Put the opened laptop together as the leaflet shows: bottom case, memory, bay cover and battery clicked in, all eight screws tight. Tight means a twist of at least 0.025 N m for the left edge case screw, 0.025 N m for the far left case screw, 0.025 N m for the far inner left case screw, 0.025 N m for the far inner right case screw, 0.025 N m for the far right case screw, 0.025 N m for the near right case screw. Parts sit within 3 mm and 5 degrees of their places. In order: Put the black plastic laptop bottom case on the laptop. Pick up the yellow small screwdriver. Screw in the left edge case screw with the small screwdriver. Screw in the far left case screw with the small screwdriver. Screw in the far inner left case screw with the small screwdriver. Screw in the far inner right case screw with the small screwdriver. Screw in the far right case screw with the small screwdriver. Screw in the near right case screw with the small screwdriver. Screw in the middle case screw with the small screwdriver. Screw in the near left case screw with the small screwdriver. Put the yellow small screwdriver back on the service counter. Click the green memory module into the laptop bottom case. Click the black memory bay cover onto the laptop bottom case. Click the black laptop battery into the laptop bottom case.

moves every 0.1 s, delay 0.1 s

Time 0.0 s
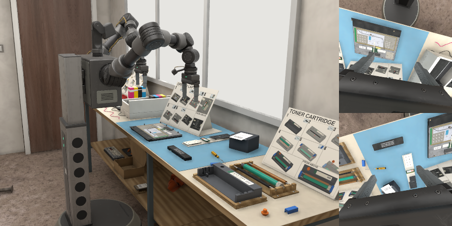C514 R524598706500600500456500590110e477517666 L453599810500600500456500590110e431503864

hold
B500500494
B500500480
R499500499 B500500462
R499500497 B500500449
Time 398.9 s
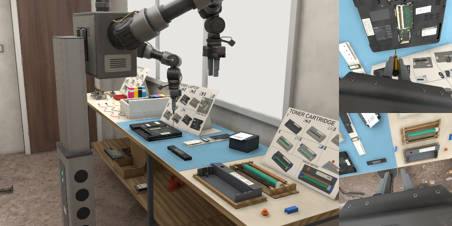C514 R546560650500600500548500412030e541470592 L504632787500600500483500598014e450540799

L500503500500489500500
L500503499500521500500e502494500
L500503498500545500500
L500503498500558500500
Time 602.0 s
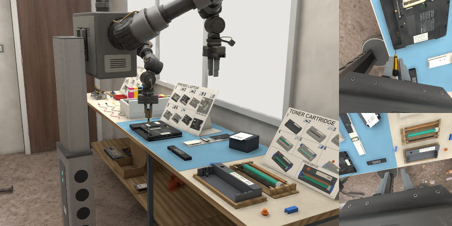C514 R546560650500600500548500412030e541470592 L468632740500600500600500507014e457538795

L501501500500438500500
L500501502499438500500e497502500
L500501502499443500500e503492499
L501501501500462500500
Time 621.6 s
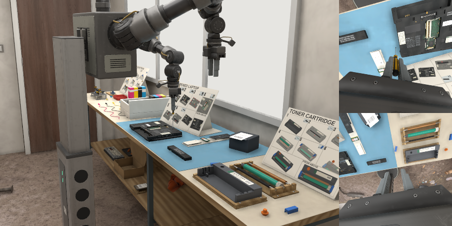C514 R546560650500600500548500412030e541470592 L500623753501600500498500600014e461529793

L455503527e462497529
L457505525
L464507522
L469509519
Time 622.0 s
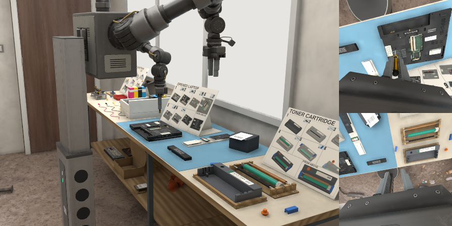C514 R546560650500600500548500412030e541470592 L482624764501600500498500600014e445529805

L477509514
L483509510
L489507506
L493504504
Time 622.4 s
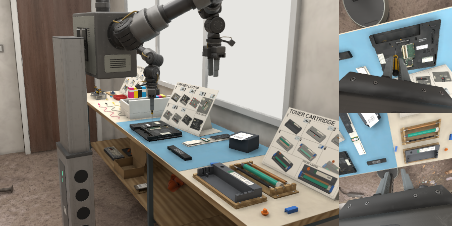C514 R546560650500600500548500412030e541470592 L471628770500600499498501600014e435531811

L497502502
hold
hold
hold
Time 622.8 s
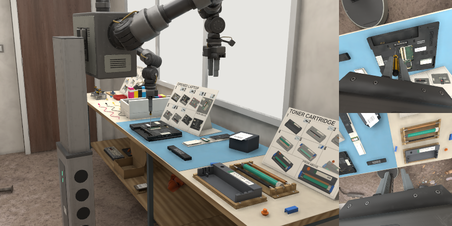C514 R546560650500600500548500412030e541470592 L470629771500600499498501600014e433532811

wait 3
L500501500
L500502498501500500500
L499503498
L499502499
L500501500
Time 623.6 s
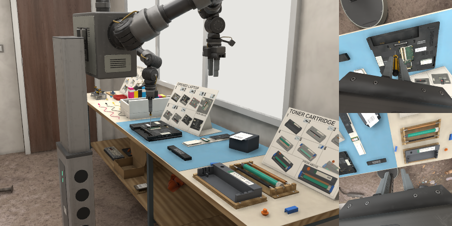C514 R546560650500600500548500412030e541470592 L469630771500600500498500600014e434533811

L500501500
hold
L500500500
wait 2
L500500500
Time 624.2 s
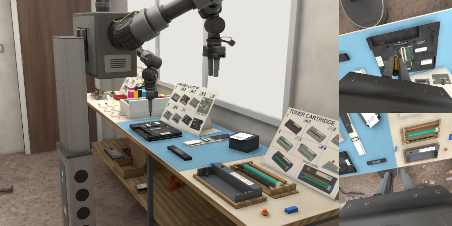C514 R546560650500600500548500412030e541470592 L469630771500600500498500600014e434533811

L500501500
hold
L500501500
hold
L500501500
hold
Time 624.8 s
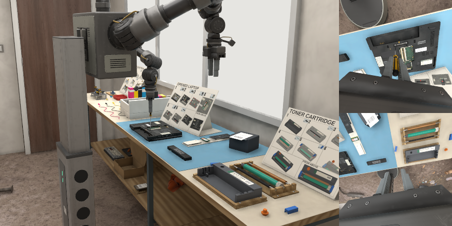C514 R546560650500600500548500412030e541470592 L470631771500600500498500600014e434533811

hold
hold
L500500500
L500501500
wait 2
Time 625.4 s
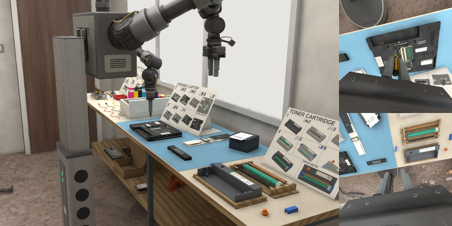C514 R546560650500600500548500412030e541470592 L470631771500600500498500600014e433533811

hold
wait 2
L500501500
L500502499500511500500
L500503499500530500500
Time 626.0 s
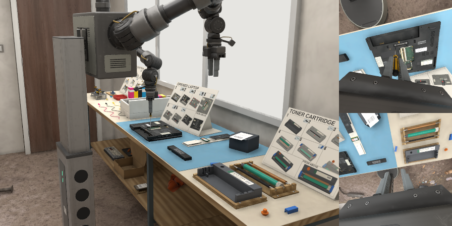C514 R546560650500600500548500412030e541470592 L470631771500600500499500600014e434534811

L499503498500546500500
L499503500499552500500
L499502500499554500500
L499502500499555500500
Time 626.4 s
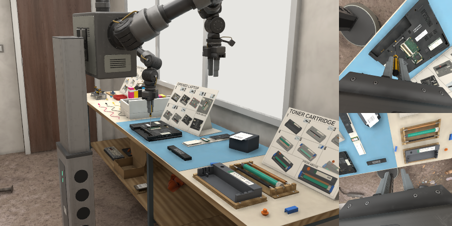C514 R546560650500600500548500412030e541470592 L469631771500600500557500582014e434533810

L499502499500554500500
L499502499500554500500
L499502499500553500500
L499502499500554500500
